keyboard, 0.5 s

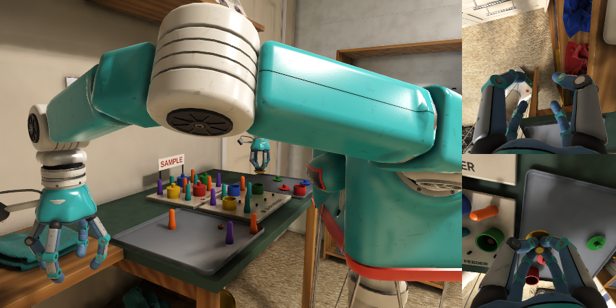R 124 269 1271, 0 100 0, 90 0 43, 9, tips 0 -10 122, 11 0 123, 0 12 123, -12 0 123. L -252 252 453, 0 100 0, -100 0 -5, 60, tips 0 37 123, 37 0 123, 0 -37 123, -37 0 123. Base. Camera 363, 0 16 99, 100 -1 0

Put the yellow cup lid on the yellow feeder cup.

R> a45 r25 s104 e2 x9
